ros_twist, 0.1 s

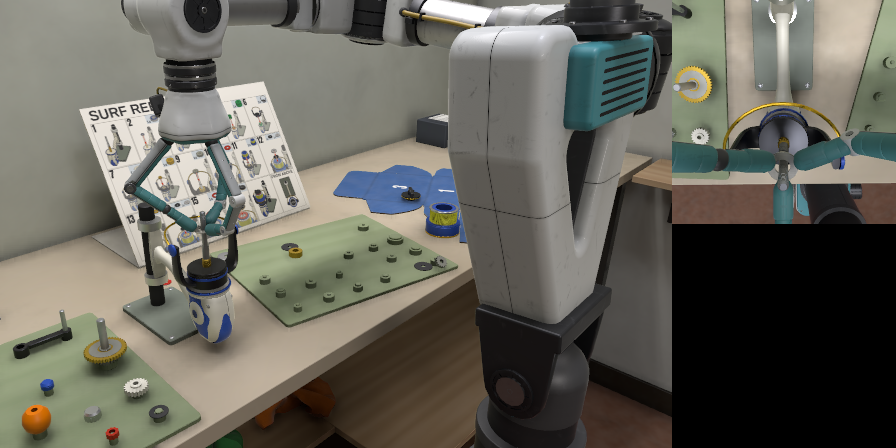R 401 154 155, 0 0 -100, -52 -86 0, 17, tips 0 -14 166, 13 8 167, -14 7 167. Camera -204 550 486, 63 -67 -39, -73 -69 1

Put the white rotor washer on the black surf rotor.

twist: {linear: {x: 0.000, y: -0.004, z: -0.008}, angular: {x: 0.00, y: 0.00, z: 0.00}}
gripper: {position: 0.002}
thumb: {thumb_x: 0.000, thumb_y: 0.000, thumb_z: 0.000}
index: {index_x: 0.000, index_y: 0.000, index_z: 0.000}
middle: {middle_x: 0.000, middle_y: 0.000, middle_z: 0.000}
